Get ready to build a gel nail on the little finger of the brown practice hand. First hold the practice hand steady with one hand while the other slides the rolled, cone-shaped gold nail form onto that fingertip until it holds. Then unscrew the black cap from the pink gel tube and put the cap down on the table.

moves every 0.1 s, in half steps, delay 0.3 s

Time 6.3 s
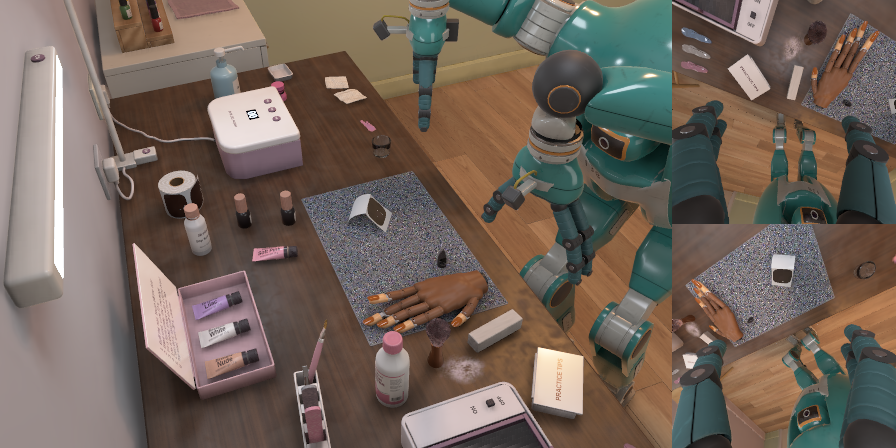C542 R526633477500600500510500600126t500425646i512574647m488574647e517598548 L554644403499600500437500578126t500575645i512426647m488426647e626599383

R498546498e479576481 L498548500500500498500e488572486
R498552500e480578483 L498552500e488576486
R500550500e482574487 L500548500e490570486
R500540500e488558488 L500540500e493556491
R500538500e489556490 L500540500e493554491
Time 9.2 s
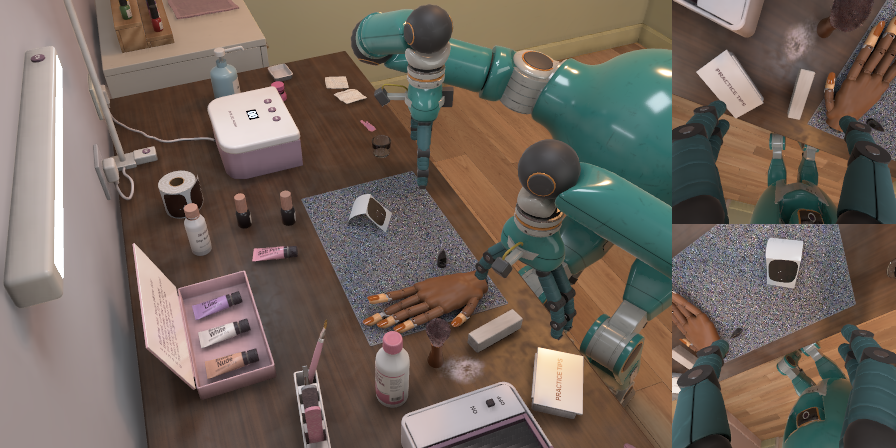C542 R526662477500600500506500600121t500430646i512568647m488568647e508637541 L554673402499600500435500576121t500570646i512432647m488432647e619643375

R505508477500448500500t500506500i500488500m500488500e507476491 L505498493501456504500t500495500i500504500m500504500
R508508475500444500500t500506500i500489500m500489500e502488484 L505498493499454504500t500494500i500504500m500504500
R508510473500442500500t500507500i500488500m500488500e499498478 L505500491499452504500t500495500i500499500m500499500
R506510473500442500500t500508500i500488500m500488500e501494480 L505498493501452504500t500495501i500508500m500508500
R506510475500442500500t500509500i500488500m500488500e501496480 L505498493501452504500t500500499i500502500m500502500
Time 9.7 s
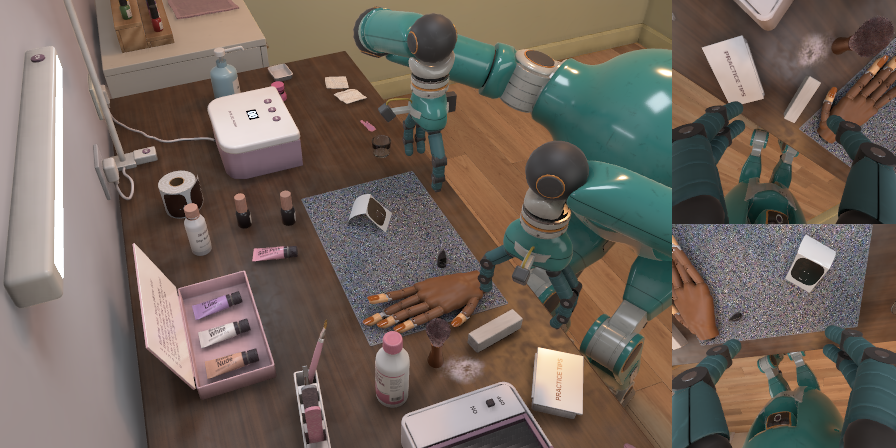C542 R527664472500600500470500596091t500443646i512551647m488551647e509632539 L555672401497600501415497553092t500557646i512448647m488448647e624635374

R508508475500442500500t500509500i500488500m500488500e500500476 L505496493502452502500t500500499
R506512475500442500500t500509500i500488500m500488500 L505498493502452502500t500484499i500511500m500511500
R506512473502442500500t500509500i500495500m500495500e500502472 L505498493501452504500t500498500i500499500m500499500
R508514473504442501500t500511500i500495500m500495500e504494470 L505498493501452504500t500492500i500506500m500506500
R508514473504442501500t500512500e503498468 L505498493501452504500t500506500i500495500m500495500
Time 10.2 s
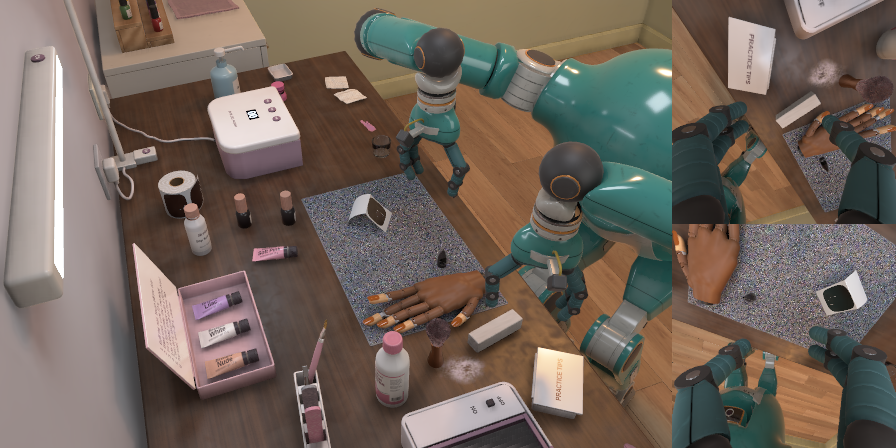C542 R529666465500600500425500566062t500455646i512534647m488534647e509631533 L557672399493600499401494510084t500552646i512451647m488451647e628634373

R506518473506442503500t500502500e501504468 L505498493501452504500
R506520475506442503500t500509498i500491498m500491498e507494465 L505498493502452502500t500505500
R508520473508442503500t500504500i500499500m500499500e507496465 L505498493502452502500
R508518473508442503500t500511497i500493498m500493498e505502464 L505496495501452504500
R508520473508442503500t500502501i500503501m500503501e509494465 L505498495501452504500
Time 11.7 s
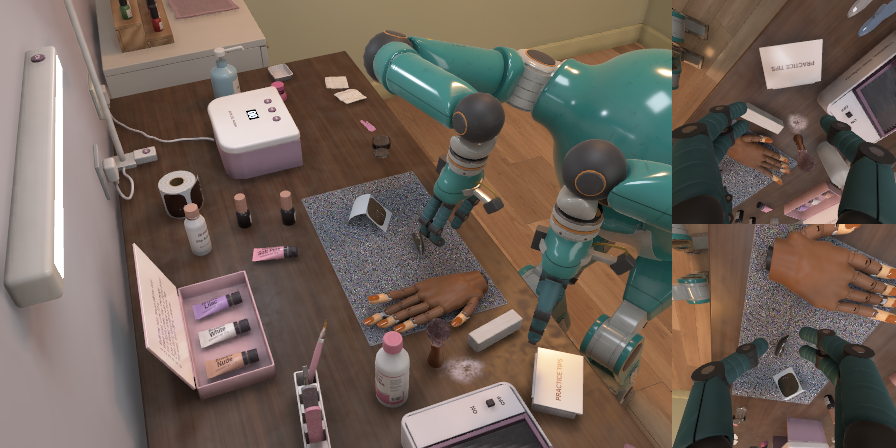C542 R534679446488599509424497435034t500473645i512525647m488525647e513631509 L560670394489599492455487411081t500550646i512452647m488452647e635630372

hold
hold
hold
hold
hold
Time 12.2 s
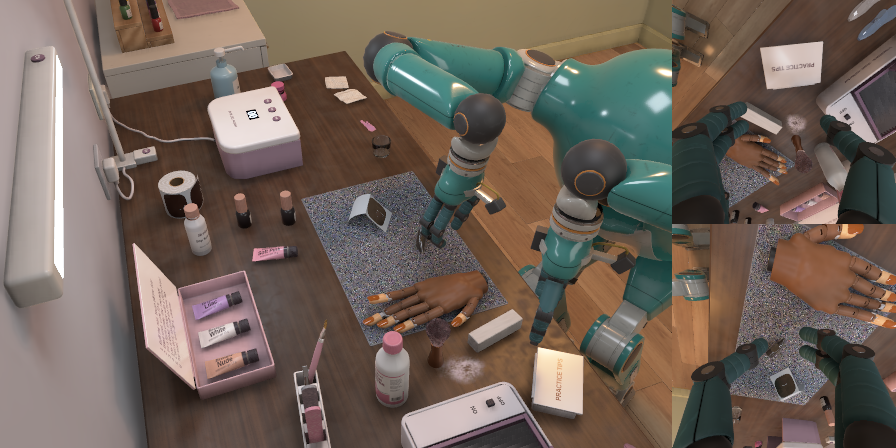C542 R534679446488599509426497433034t500473645i512525647m488525647e513632509 L560670394489599492457488410081t500550646i512452647m488452647e634630372

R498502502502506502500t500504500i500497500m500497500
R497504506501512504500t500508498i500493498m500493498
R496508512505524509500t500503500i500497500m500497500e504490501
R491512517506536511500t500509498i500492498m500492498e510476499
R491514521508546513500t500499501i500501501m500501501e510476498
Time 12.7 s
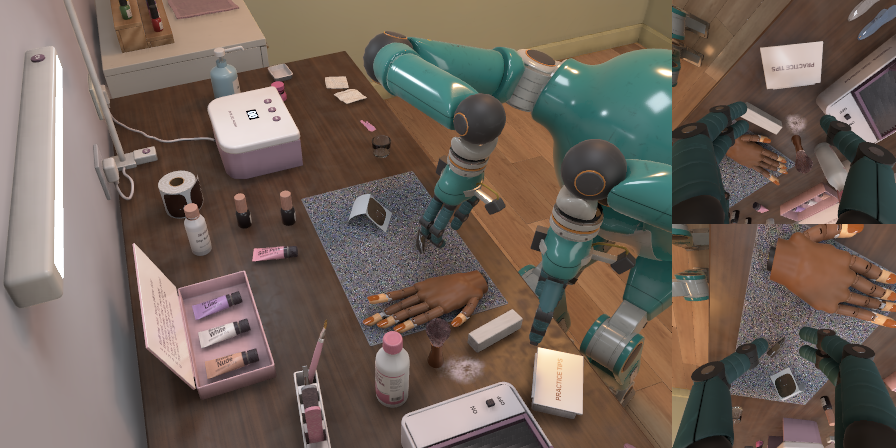C542 R534679446487599510425497434033t500474645i512525647m488525647e513632509 L560670394489599492457488410081t500550646i512452647m488452647e634630372

R488514525508552517500t500498501e507488495
R488516525510554518500e505496491
R488518525510554518500e505496491
R489518523508548515500
R489520523506542513500
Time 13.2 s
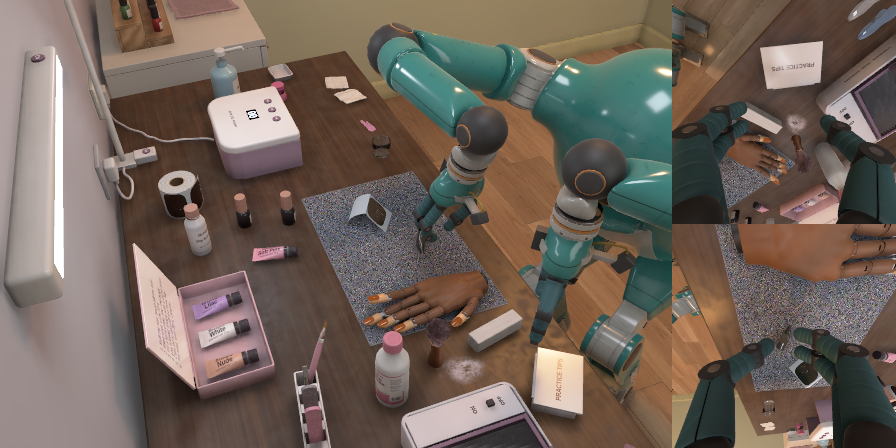C542 R531682451482596521407490463023t500480645i512520646m488520646e515628509 L560670394489599492457488410081t500550646i512452647m488452647e634629372

R489524521504530511500
R491526517503518507500
R494520511
R497512506
R500506502500500500500
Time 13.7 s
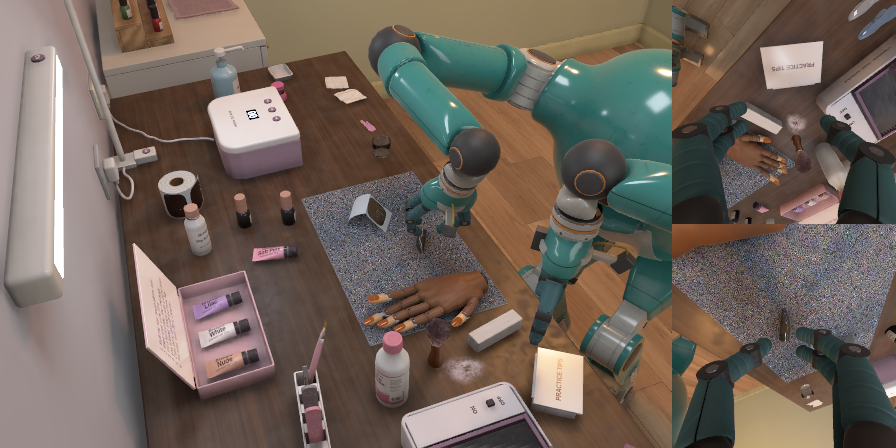C542 R528687457481591535402478502026t500478645i512521647m488521647e515628507 L560670394489599492457488411081t500550646i512452647m488452647e634630372

R500502500
hold
hold
R500502500
R498506502498500498500
R495512505499502496500
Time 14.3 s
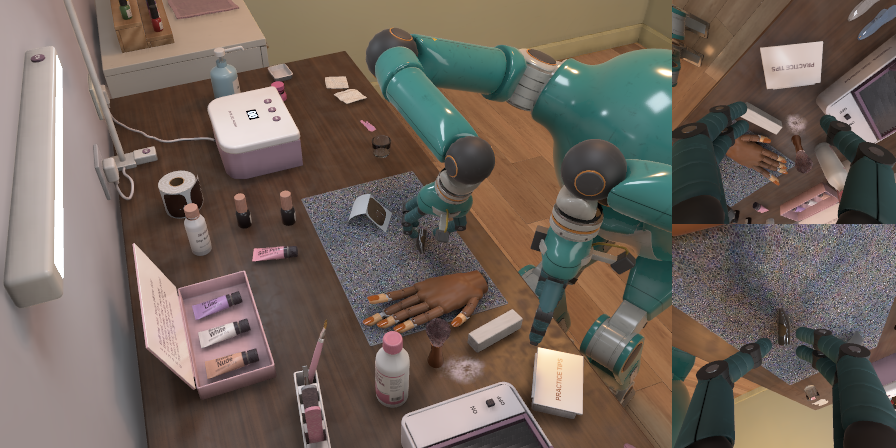C542 R527690459481591537403477506026t500478645i512521647m488521647e514630508 L560670394489599492457488410081t500550646i512452647m488452647e634630372

R495516507497504493500
R495518509
R495518507499502496500
R497518506
R497514506
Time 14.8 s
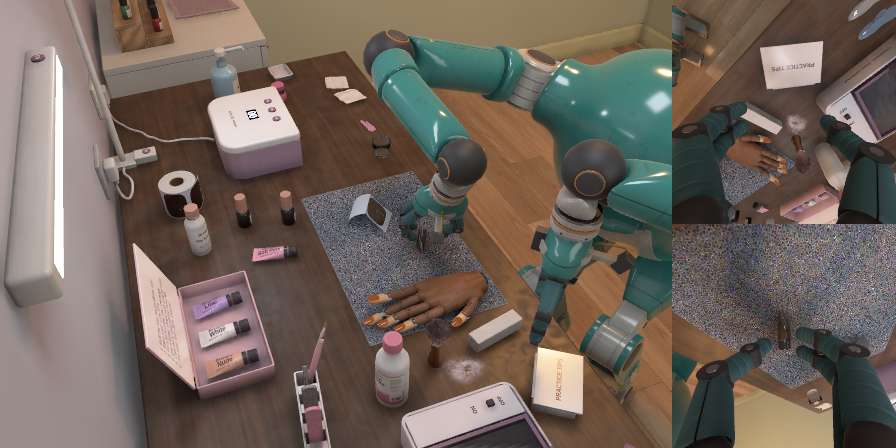C542 R527693460485592535402481508026t500478645i512521647m488521647e513631510 L560670394489599492457488410081t500550646i512452647m488452647e634630372

R499508504
R500506502
R498506502
hold
hold
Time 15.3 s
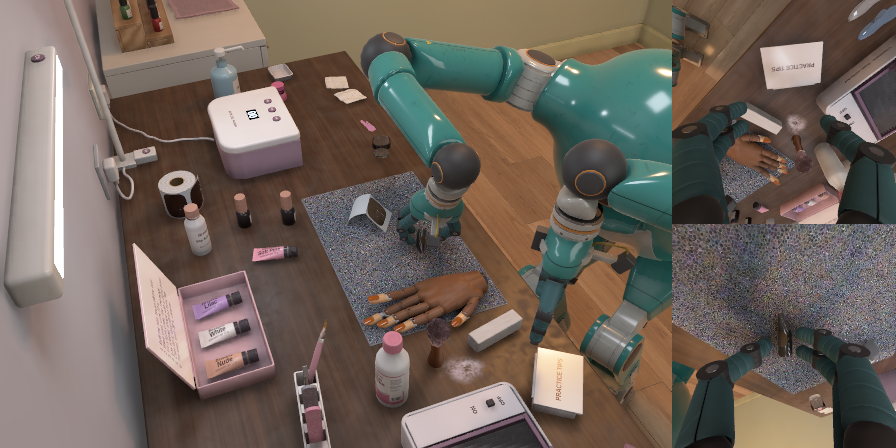C542 R526696461486593535402482508026t500478645i512521647m488521647e512633512 L560670394489599492457488410081t500550646i512452647m488452647e634630372

R498504502499502496500
R496504501498504490500t500498501
R496502501498504488500
R498502502498502488500
R498500500499502492500
hold
R500500500
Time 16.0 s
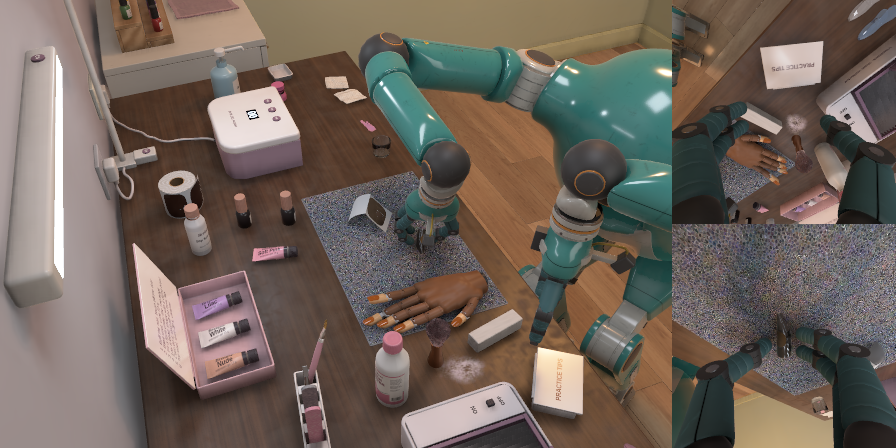C542 R526696461493594534401489510026t500478645i512521647m488521647e511634514 L560670394489599492457488411081t500550646i512452647m488452647e634630372

Rt500501500
Rt500505500i500495500m500495500
Rt500506500
Rt500506500i500494500m500494500
Rt500503499i500498499m500498499
Rt500508497i500494498m500494498
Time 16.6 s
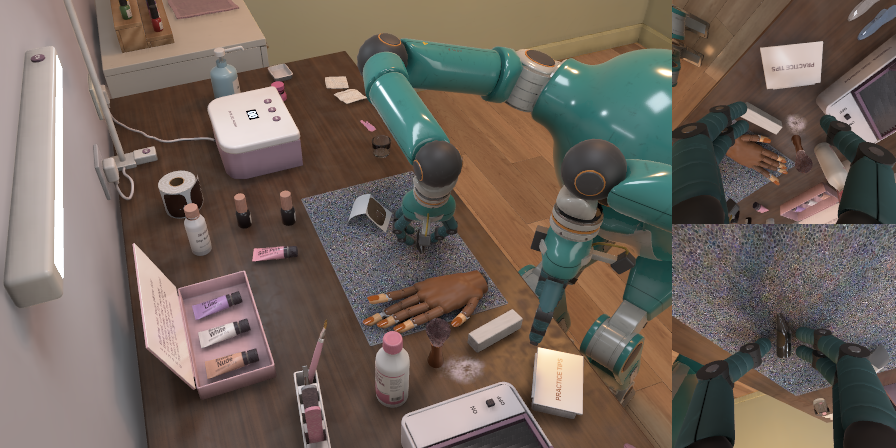C542 R526696462497594534401492511026t500478646i512520647m488520647e510635515 L560670394489599492457488410081t500550646i512452647m488452647e634630372

Rt500512495i500490497m500491497
Rt500512495i500490497m500490497
Rt500497502i500501501m500502501
Rt500498502i500501501m500502501
Rt500502500i500499500m500500501
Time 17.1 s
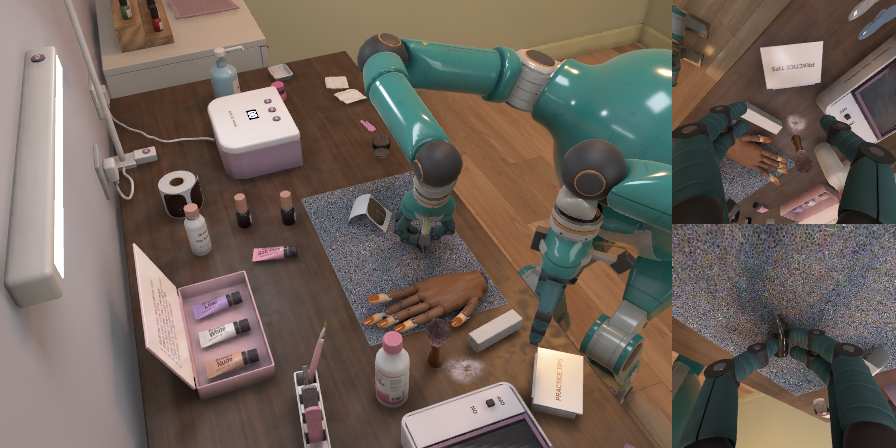C542 R526696462497594534401492511007t500489643i512512645m488512645e510635515 L560670394489599492457488410081t500550646i512452647m488452647e634630372

Rt500496501i500503501m500503501
Ri500503501
Rt500495502
hold
hold
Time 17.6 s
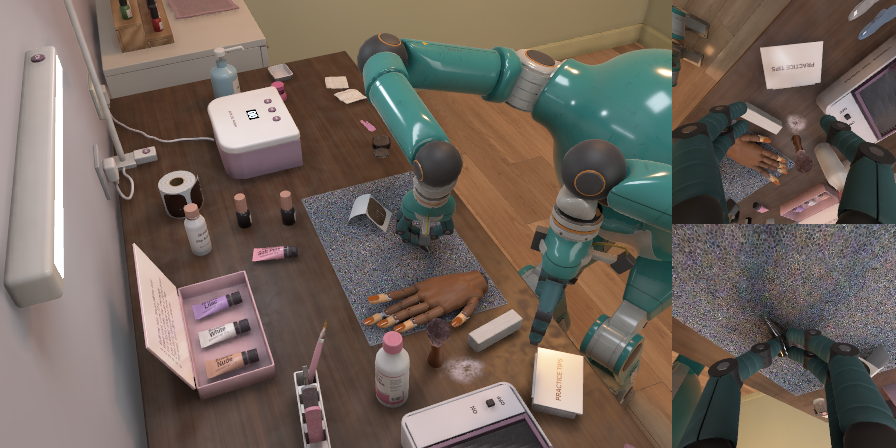C542 R526696462497594534401492511003t500490644i512511645m488510646e510635515 L560670394489599492457488411081t500550646i512452647m488452647e634630372

hold
hold
Rt500505500i500496500m500496500
hold
Rt500506500i500495500
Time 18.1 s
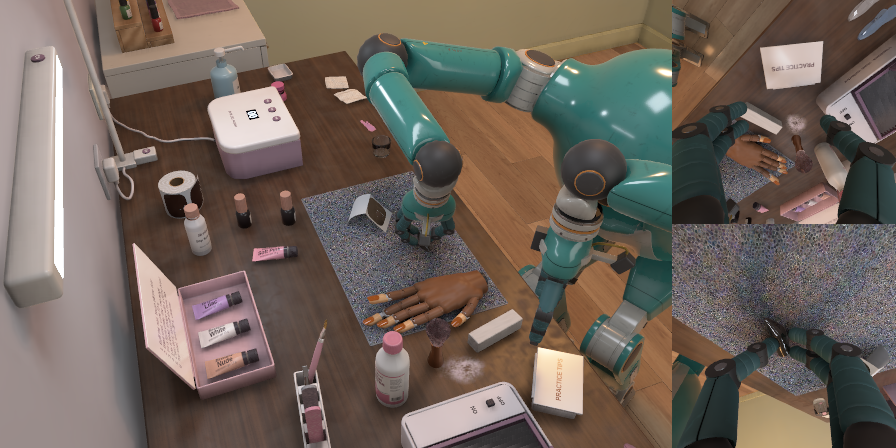C542 R526696462497594534401492511011t500485646i512513646m488513646e510635515 L560670394489599492457488411081t500550646i512452647m488452647e634630372

Rt500506500i500495500m500496500
Rt500505500i500495500m500496500
Rt500501500i500495500
Rt500502499i500498499
Rt500505497i500496498
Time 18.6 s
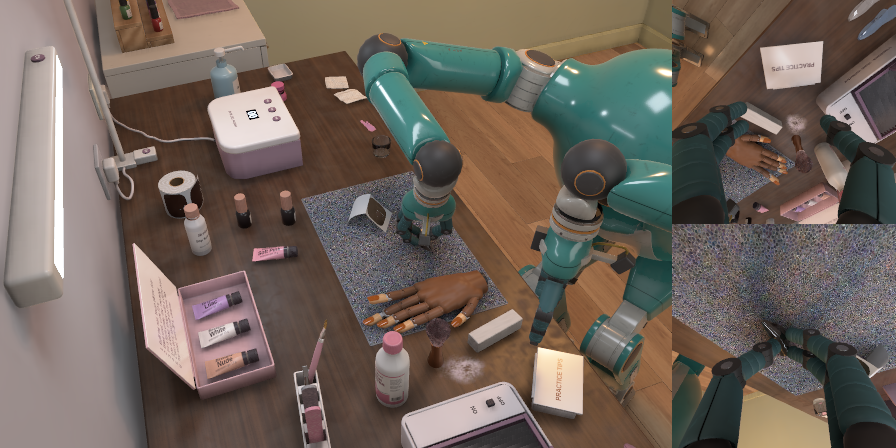C542 R526696461497594534401492511001t500491646i512510647m488510646e510635515 L560670394489599492457488411081t500550646i512452647m488452647e634630372

Rt500509496i500494497m500497498
hold
hold
Rt500506498i500494498m500499500
Rt500507497
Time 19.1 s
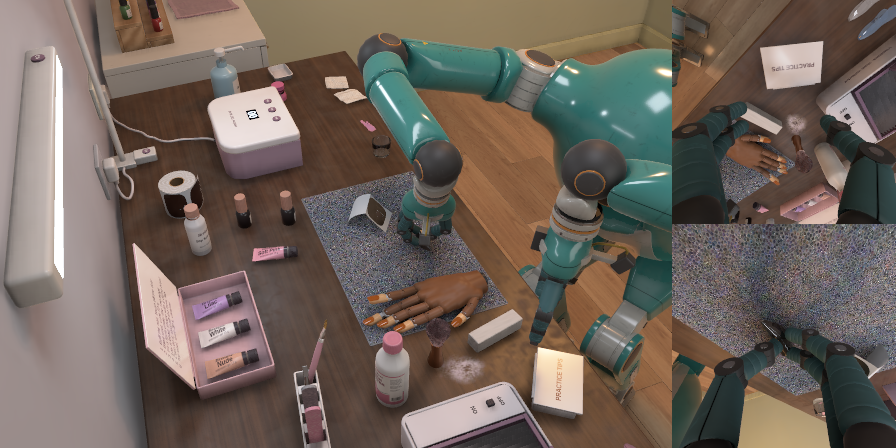C542 R526696461496594534401492511000t500492646i512509647m488507646e510635515 L560670394489599492457488410081t500550646i512452647m488452647e634630372

hold
hold
R500500500 L497500506502504502500t500490500i500507500m500507500
R500496500 L492500513505510505500t500487500i500511500m500511500
R500488500t500506497 L486502524509518509500i500511500m500511500
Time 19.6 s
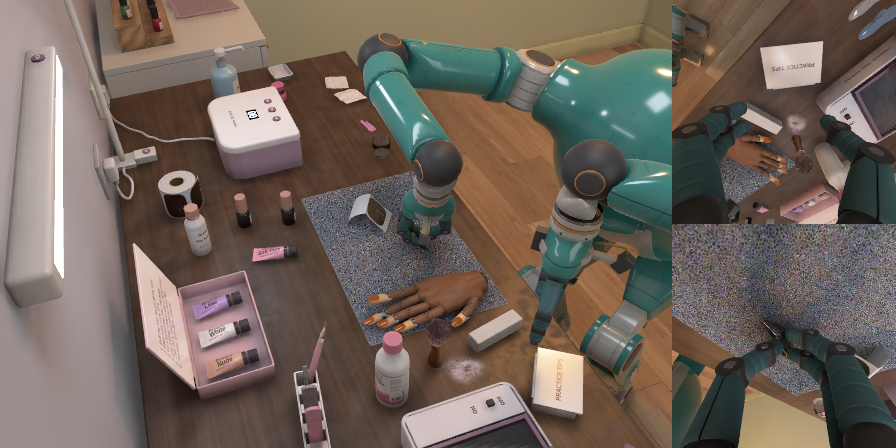C542 R526696461497594534401492511000t500493646i512509647m488506646e510635515 L560670394489599492457488410081t500550646i512452647m488452647e634630372

R500482500498500500500t500505498m500500499 L479504533512526514500t500491500i500512500m500512500
R498478500496498497500e502486510 L474506543515532518500t500489500i500512500m500512500
R494478497493494495500 L471506548517538523500t500488500i500512500m500512500
R489478494487490492500 L468506550518538527500t500495499i500504499m500504499e505522491
R487478494481486489500 L468506550516538527500t500490497i500509498m500509498e505522491
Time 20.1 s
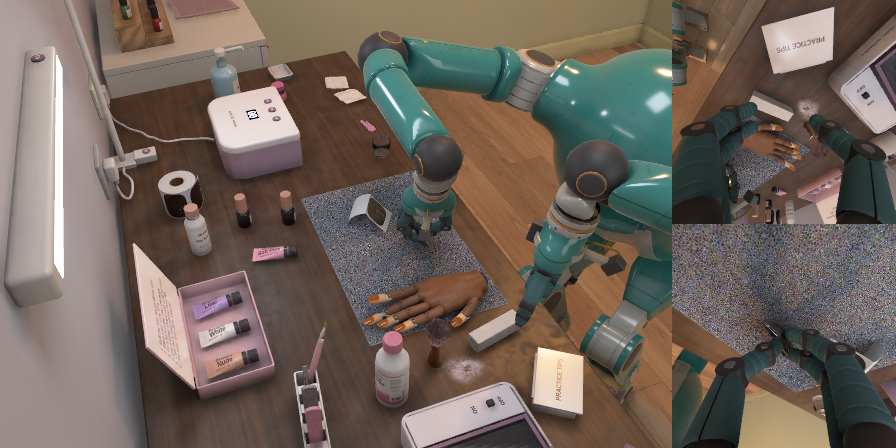C542 R526694462497594533401493511000t500493646i512509647m488507646e510634515 L556671400480598501444490418054t500536646i512465647m488465647e635631371

R485478494478482487500 L468506550514538528500t500496500i500504500m500504500
R481478493478480485500 L468506550514536530500t500492498i500507499m500507499
R481480493476480484500 L468508550514534530500t500481493i500515495m500515495
R481480491476482484500 L468508550511534532500t500497499i500503499m500503499
R481480491476482484500 L468508552509534536500t500505502i500497501m500497501
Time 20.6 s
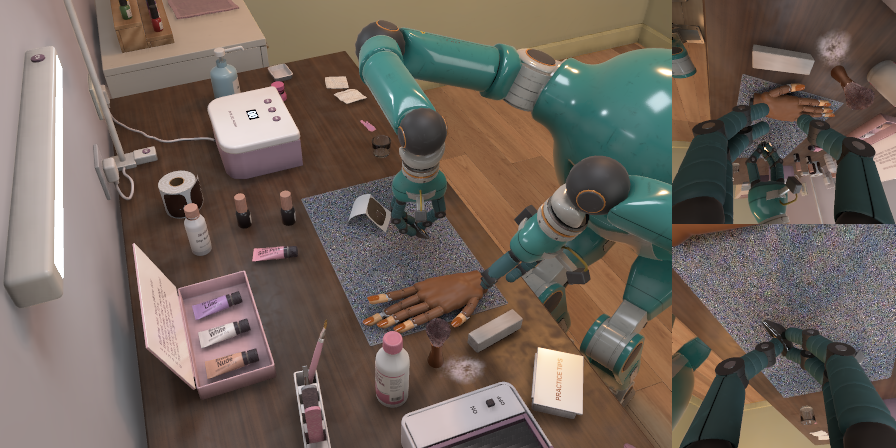C542 R522688460503598518400503499000t500493646i512509647m488507645e510632522 L548672414462589526421484440030t500523645i512476646m488476646e635638369

R481480491476482484500 L468508550509532538500t500511505i500493503m500493503
R485484494480484487500 L468508550509530538500
R486488496483486489500 L466508550508528540500
R492492497489492492500 L466508552506526539500t500501500
R494494497494496497500 L468508550506524539500e486546502
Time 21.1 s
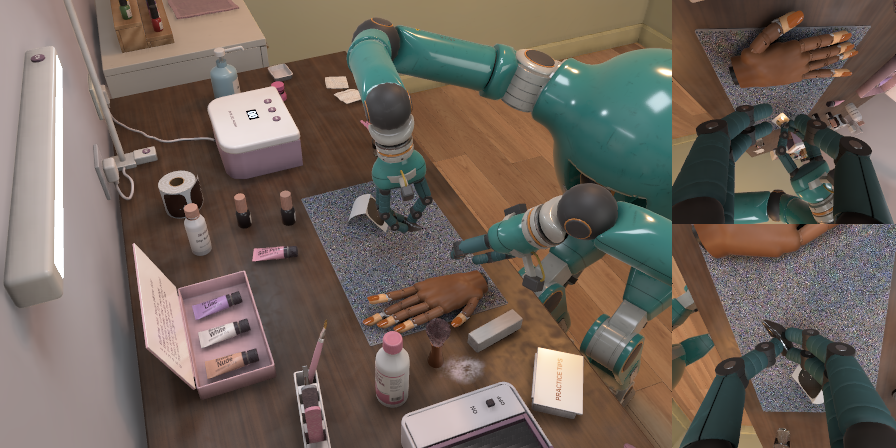C542 R518682457516599497403515480000t500493646i512509647m488507645e508635532 L539674429448571548415462464026t500521645i512479646m488479646e634648367

L471508546504522539500
Rm500500501 L476508539503518533500
L482504528503512523500
L489502517502506514500
L495502507501504508500
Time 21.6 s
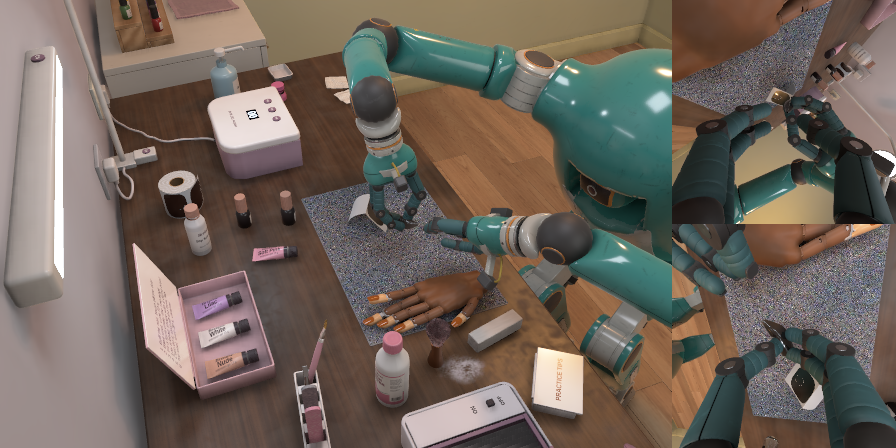C542 R516680456521597491405518473000t500493646i512509647m488507645e508637535 L530675442440547564427434480028t500523645i512478646m488478646e629661367

hold
hold
hold
L500500502502498498500t500498500i500501500m500501500
L497502506503496496500t500495499i500504499m500504499
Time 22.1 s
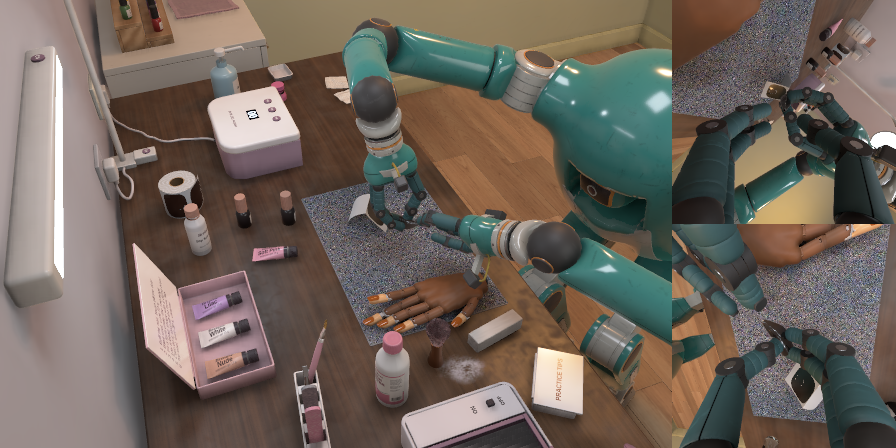C542 R516680456520597491405518473000t500493646i512509647m488508647e508637535 L528675446439541568433428483028t500523645i512478646m488478646e627667368

L492504513505492497500t500498500i500501500m500501500
L487506518507490495500t500495498i500504499m500504499
L485508522509488495500t500501501i500500501m500500501
L485508522509490495500
L485508520505494497500
L486508514502496498500t500501500
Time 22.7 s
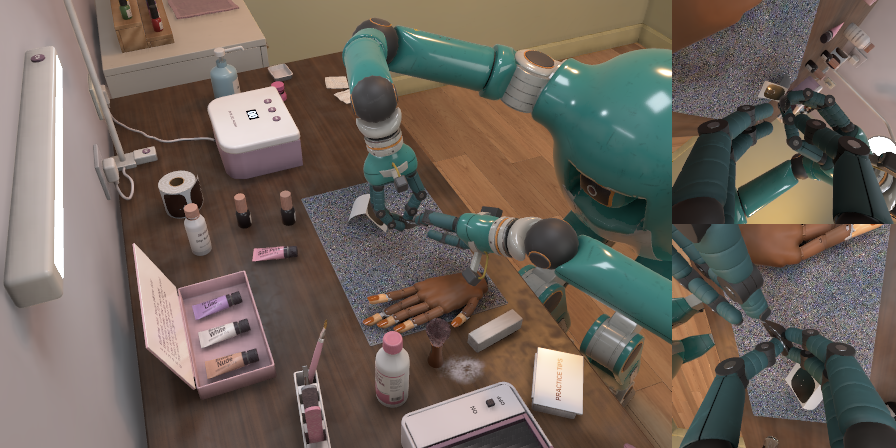C542 R516680456520598491405518473000t500493646i512509647m488508647e508637535 L526676448437540566432431477022t500520645i512480646m488480646e625666369

L486508512
L488508512
L488506510
L491504509
L493504507
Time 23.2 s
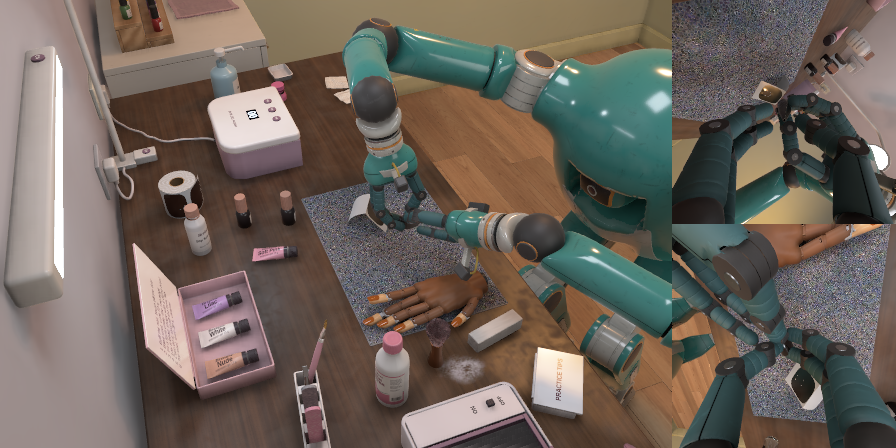C542 R516680456520598491405518473000t500493646i512509647m488508647e508637535 L522678453434539564432434470024t500521646i512480647m488480647e621666371

hold
L498502500
hold
hold
hold
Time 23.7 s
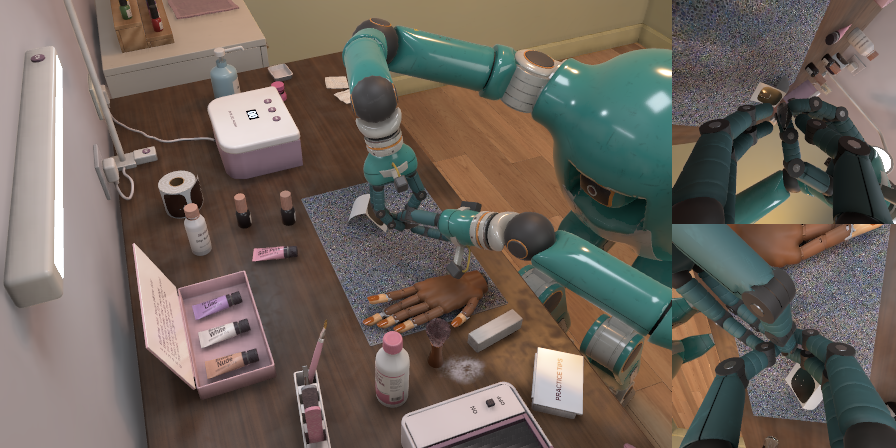C542 R516680456520598491405518473000t500493646i512509647m488508647e508637535 L520680455434539564432433470024t500521645i512480647m488480647e618667373

L500500502t500495500i500506500m500506500
hold
Lt500495500i500506499m500506499
Lt500495500i500504499m500504499
Lt500497499i500503499m500503499
Rm500498499 Lt500501500i500501500m500502500
Lt500497499i500503499m500502499
Lt500493497i500505498m500504498
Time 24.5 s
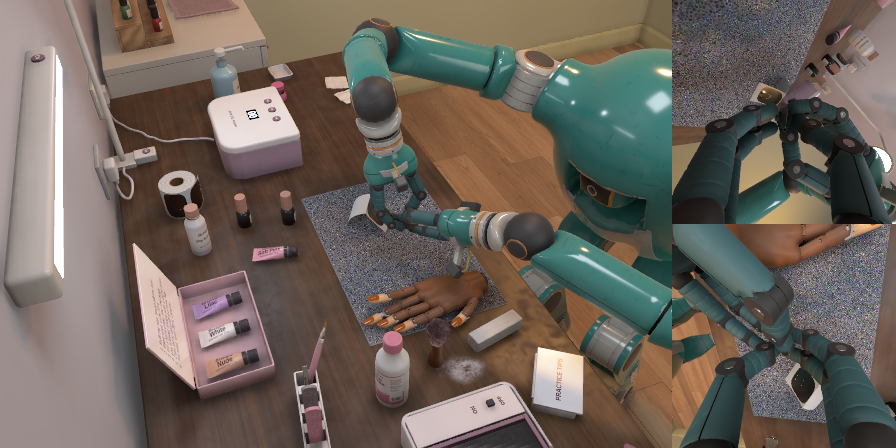C542 R516680456520597491405518473000t500493646i512509647m488508647e508637535 L520680455434539564432434470013t500516646i512485647m488486647e618667373

Rt500504498i500495498m500499500
Rt500501499i500498499m500501500 Li500506498m500504499
Rt500499500i500501500 Lt500494498m500504499
Rt500498500i500503500m500503500
Rt500496500i500504500m500504500
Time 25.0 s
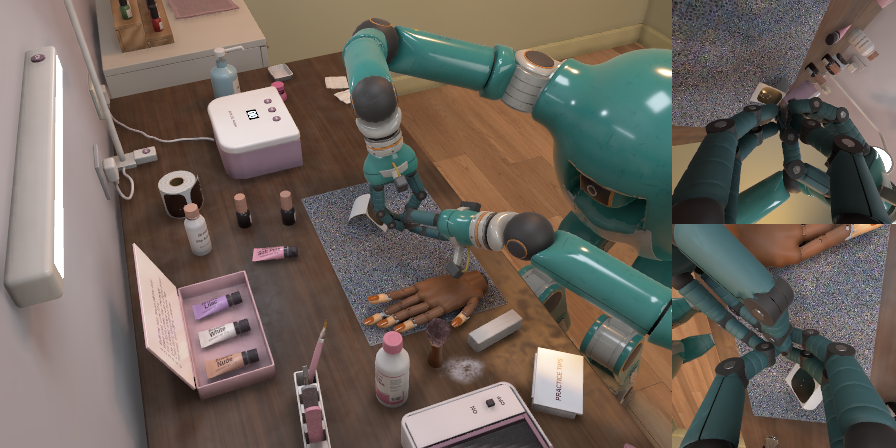C542 R516680456521597491405518473000t500493646i512509647m488507646e508637535 L520680455434539564432433470011t500514645i512486646m488487646e618667373

Rt500495500i500505500m500505500 L498500500m500505498
Rt500484500i500511500m500512500
Rt500476500i500515500m500516501 Li500506498
Rt500474500i500511500 L498500500500498500500t500494498m500506498
Rt500475500m500508500 L496502497i500507498
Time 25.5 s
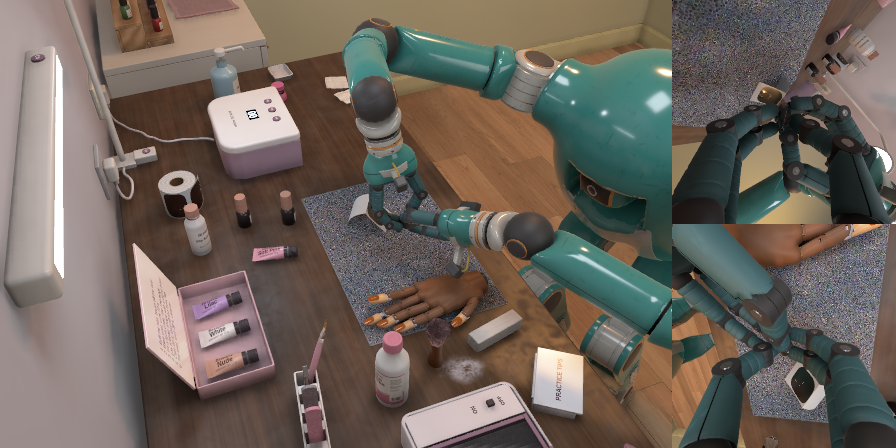C542 R516680456520598491405517473005t500491645i512514647m488511646e508637535 L520680456434539564432434470010t500513645i512486646m488487646e618667373

Rt500476502
Rt500477503
Rt500477503 Lt500496498i500508497
R508498503t500477503
R506498503t500477504
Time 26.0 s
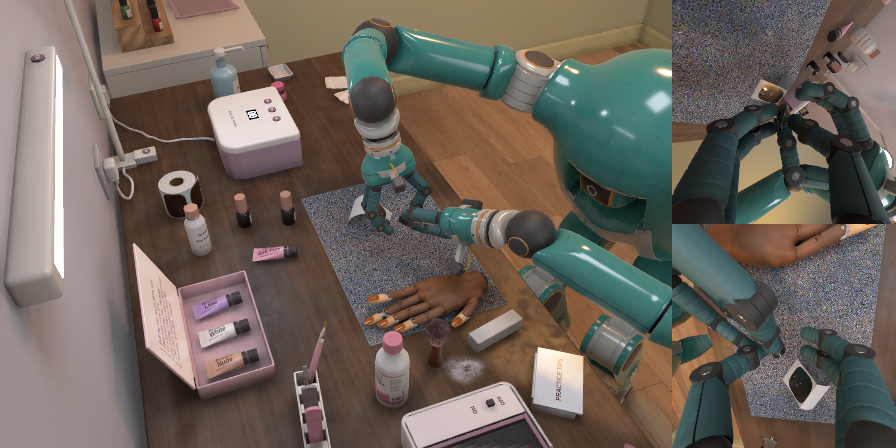C542 R515681456520598491405517473031t500478641i512526647m488526646e508637535 L521679456434539565431434470010t500512644i512486647m488485646e618666373

R501500506
R497498510t500485503
R492498511t500490502 Lt500496499i500506498m500514496
R489498506t500499501 Li500507497m500510496
R487496508t500505501 Lt500495499i500508497m500505498
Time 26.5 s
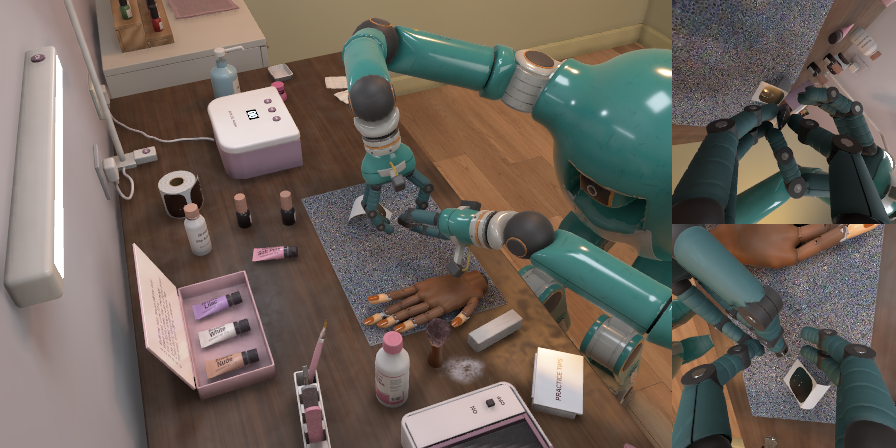C542 R515680456520597491405517473048t500461645i512526647m488526646e508637535 L520680456434539564432434469011t500512644i512486647m488483647e618667373

R482492510t500509501 Lt500496499m500501500
R476488513t500512500 Lt500497499m500496502
R472486514t500512500
R472486512t500511499 Li500506498m500499501
R476488509t500507499e503490505 Li500507498m500502500
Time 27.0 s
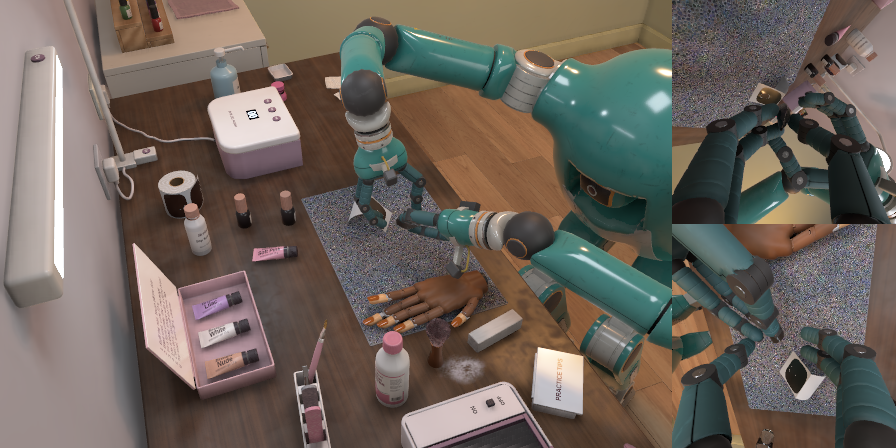C542 R512678459521597491405518473049t500460647i512526647m488526646e508637537 L520680455433539564432433469006t500513645i512487646m488493644e618667373

R487492506
hold
Lt500495498
hold
Rt500497499i500503499m500503500 L500500498t500496499
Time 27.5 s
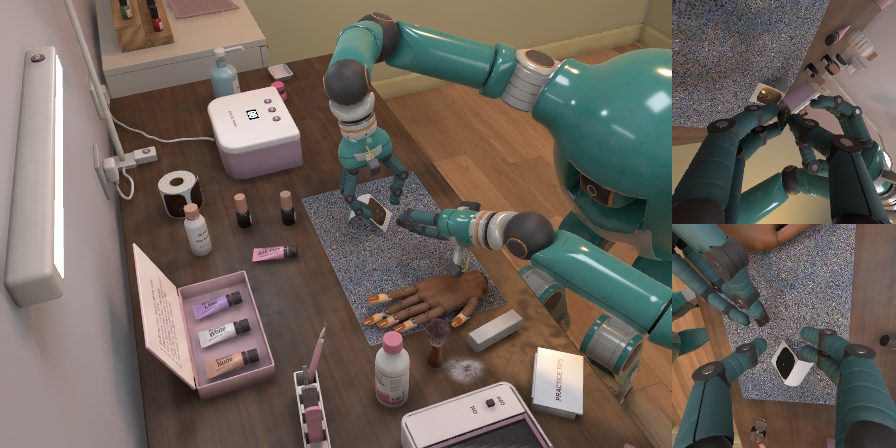C542 R506675461521597491405518473037t500472646i512526647m488526646e508635538 L520680455433539564432434469007t500513645i512487647m488492645e618667373

R500500498502508498500t500488499i500512499m500512500 L505498495502500498500t500497499i500506498
R501498494504520499500t500480500i500520500m500520500 L508494489505498495500m500499500
R501498490506540499500t500480500i500520500m500520500 L517490478510494489500t500497499
R500496488510560499500 L525486467514492484500t500498499i500505498
R502494486514576500500 L530484460517492478500m500499500
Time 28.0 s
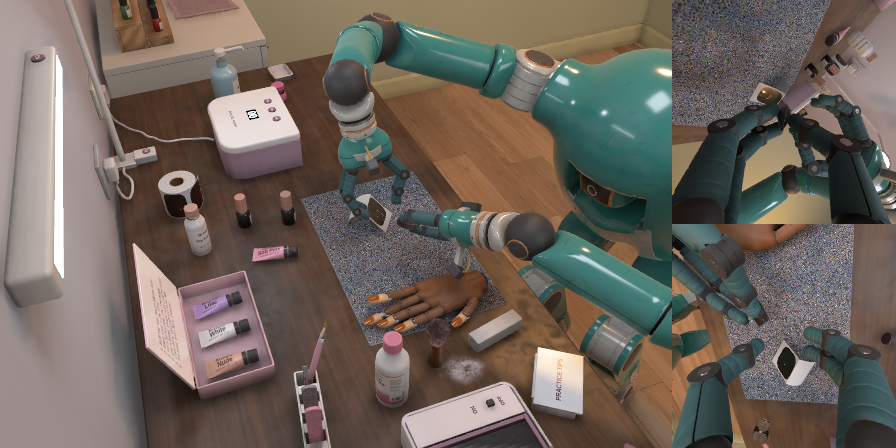C542 R506675461521597491404519477049t500466645i512532646m488532647e508635538 L520679455434539564431435468006t500513645i512487647m488492645e618667373

R503494482514584498500e506482487 L533482454520490475500t500497499i500506498
R501494480514588498500e506480485 L535480453520488475500t500495499i500507498m500501500e543482480
R501492478512590498500e507480481 L535480453520488477500t500493498i500508497m500503499e545482482
R502492476512590500500 L535480453520488477500t500493497i500509497e542486486
R502492476512590500500 L535486453520488475500t500495498i500507497m500501499e544492486
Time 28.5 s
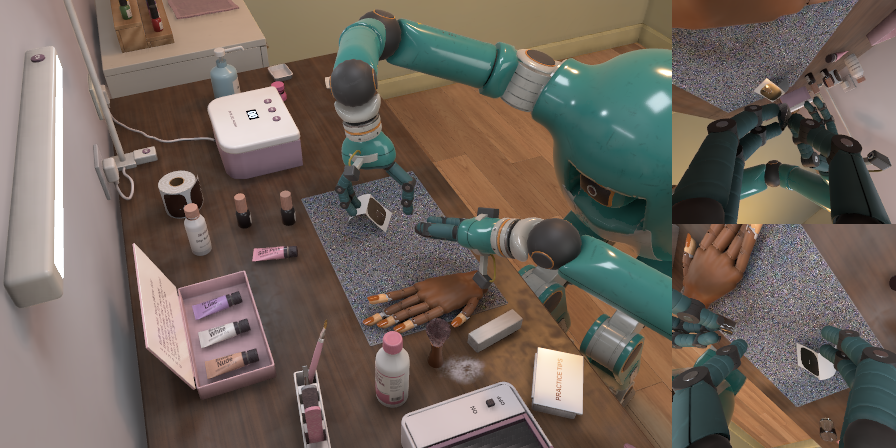C542 R506674457516598491411518541082t500450645i512549646m488549647e509633535 L528676445436542564424454454008t500514645i512487647m488491645e627665368

R504492474510590499500 L535492453520488475500t500497499i500506498m500499501e544492488
R504494474508590499500 L536498451520488475500t500499500i500505498m500497501e546494489
R504494472506590499500 L538500451520488475500e546498491
R504494472506590499500 L538506451520488475500t500499500i500504499m500497501e546496493
R508494473506590499500 L536506451520488477500i500503499
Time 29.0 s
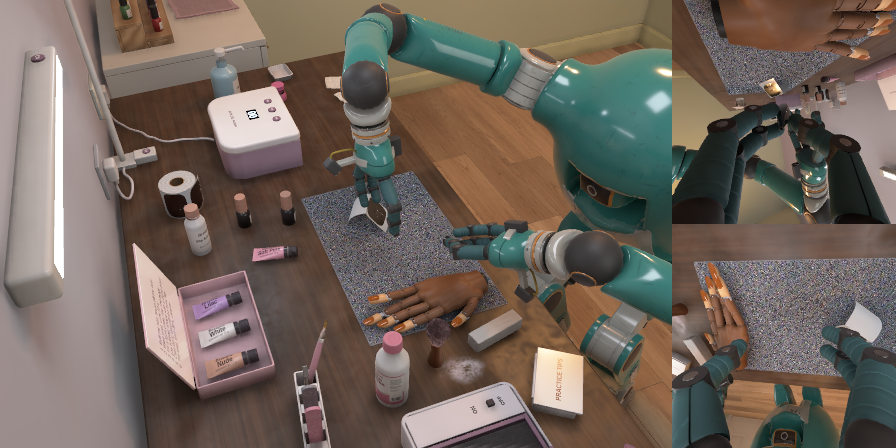C542 R507672451509599491472511595082t500449645i512549646m488549647e511627530 L537672432438544565423482439006t500513645i512487647m488493645e639661364

R512498473504590499500 L536506451518488476500t500499499
R516502472502590500500 L532506458515488478500
R518506474502590500500e506496475 L527504466513490482500i500503499m500499500
R522506475502590498500 L518502474510494487500t500498499
R522506475500592498500e505500477 L511500483505496493500t500495498i500505498m500502499
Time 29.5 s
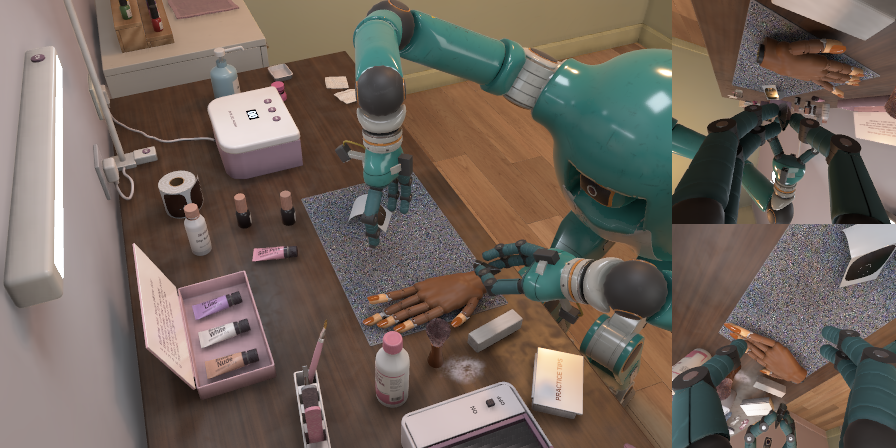C542 R509671443503600492552506585082t500449645i512549646m488549646e514623523 L547673418441547566430511430009t500514646i512487647m488490646e652660362

R524506473498592500500e506500475 Lt500492497i500507497m500504498
R524508473498592500500 L500500500500500498500t500491497i500508497m500505498
R524508473496590499500 Li500509497
R524508473496590501500e508502471
R524506473494590501500e511500469 Lt500495498i500508497
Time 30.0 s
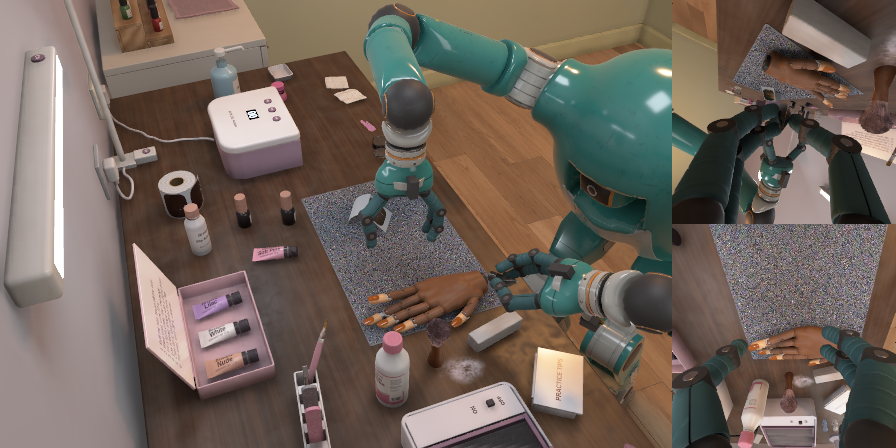C542 R515673436497600493598505517082t500449645i512549646m488549647e516622516 L551673413442548566434521427007t500513645i512487647m488492645e658659362

R524508471492590499500e517490470 Lt500498499i500507498m500499501
R524508471492588499500 L502500500t500499500i500506498m500497502
R524512473492582499500 Lt500499500i500505498
R519518479494566501500 Lt500499500m500497501
R514524486496548501500 Lt500499500i500504499
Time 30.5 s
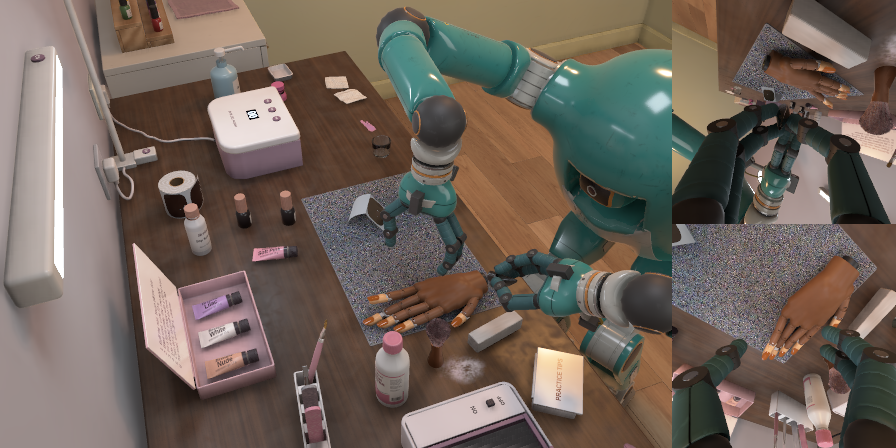C542 R521675428490599493578504438082t500449645i512549646m488549646e519620508 L551674413442548566434521428005t500512645i512486647m488494645e657659362

R507528493496528499500 Li500503499m500498500
R503530496498512500500 Lt500499499
R500524500
R500514500 Lm500499500
R500506500 Lt500497499i500504499
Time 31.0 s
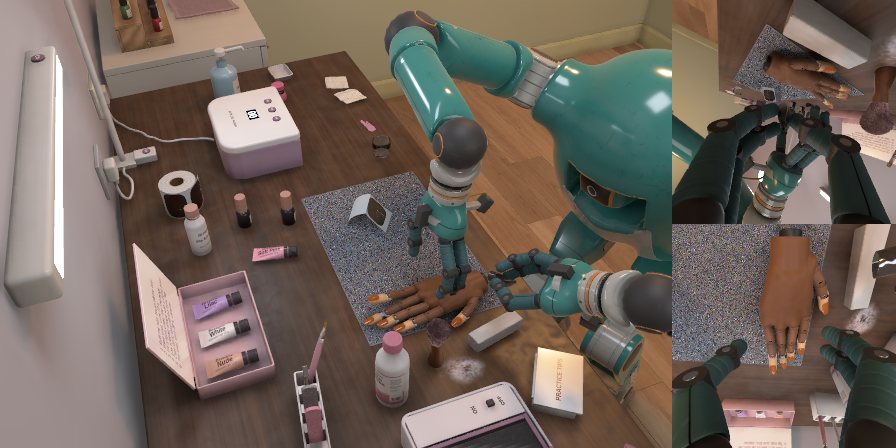C542 R525681424487599495542501409082t500449645i512549646m488549646e522619502 L551674413442548566434521428009t500514646i512487647m488490646e657659362

Lt500494498i500506498m500503499
Lt500491497i500508497m500505498
hold
Lt500494498m500502500
R500506500500502500500 Lt500497499i500506498m500499501
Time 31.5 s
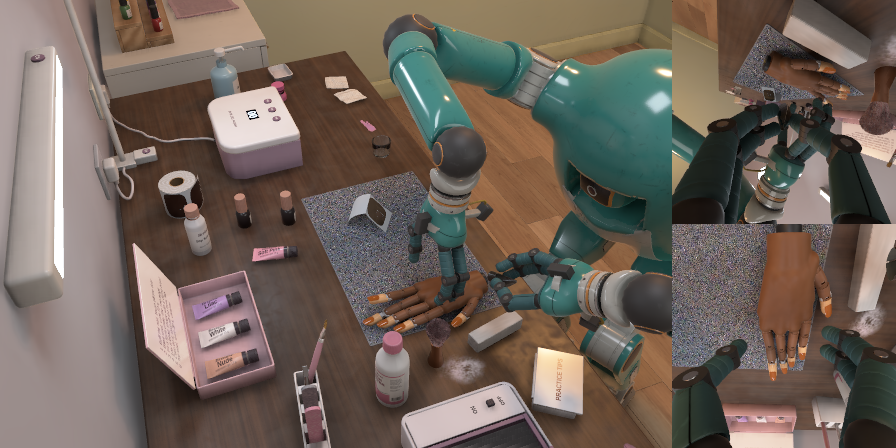C542 R525684424487599495542501409082t500449645i512549646m488549646e522621501 L551674413442548566434521428008t500513645i512487647m488490646e657659362

R500514500 Lt500499499i500505498m500498501
R500524502500504498500 Lt500499500m500497501
R498532502498506498500e496506499 Lt500499500i500504499
R498536500e504494499
R500536500500502500500e511488494 Li500503499
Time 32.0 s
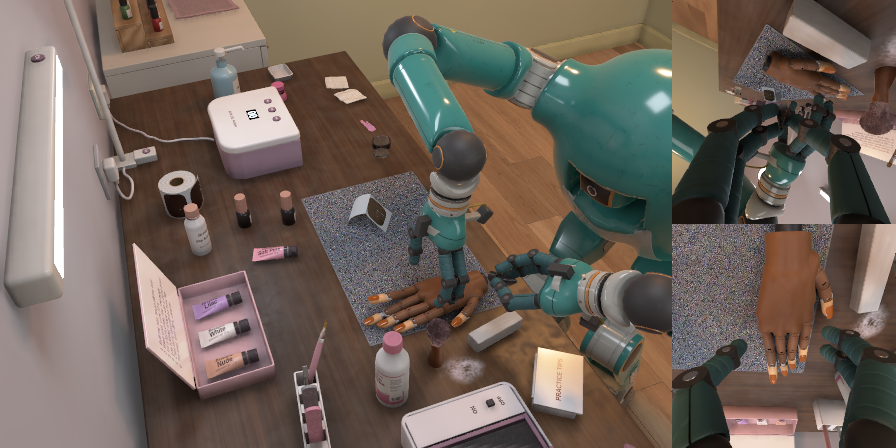C542 R525686424487599495541501409082t500449645i512549646m488549646e521621501 L551674413442548566434521428007t500513645i512487647m488492645e657659362

R502532500500502500500e509490493 Lt500499499m500499500
R500526500e505496495
R500516500e505496497 Li500503499
R500510500e503500494 Lt500497499
R500504500e502498498 Lt500494498i500506498m500502499
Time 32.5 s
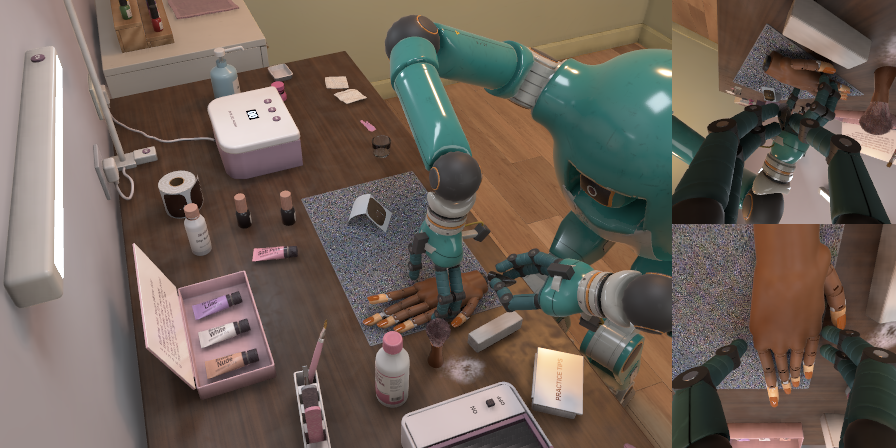C542 R525695424487599495537500407082t500449645i512549646m488549646e522620500 L551674413442548566434521428009t500514646i512487647m488490646e657659362

Lt500491497i500508497m500504499
Lt500492497
Lt500494498i500507498
Rt500506500i500495500m500496500 Lt500497499i500505498m500499500
R500500498t500513500i500488500m500488500 Lt500499499m500497501
